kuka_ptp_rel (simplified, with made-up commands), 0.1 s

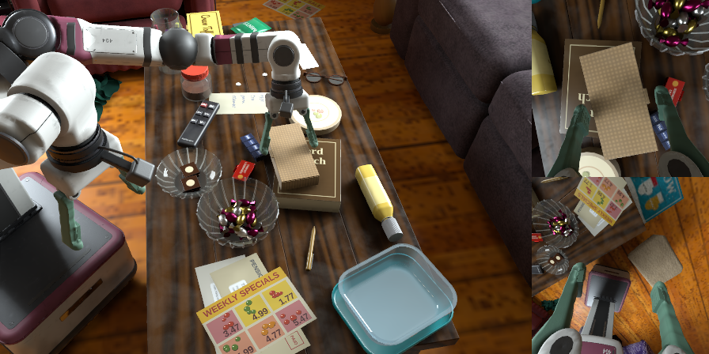R joints 115 8 6 -157 116 -160, 527 3 807, 0 0 -100, 0 -100 0, 100. L joints 46 57 35 -118 92 -71, 536 461 556, 26 -26 -93, -67 -75 2, 100. Torso joints 349. Camera 937 -193 1350, -37 53 -76, 81 58 0

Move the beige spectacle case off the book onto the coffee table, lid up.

L: PTP_REL {A1 0.30, A2 -0.53, A3 -1.04, A4 -0.46, A5 -0.67, A6 -0.55}
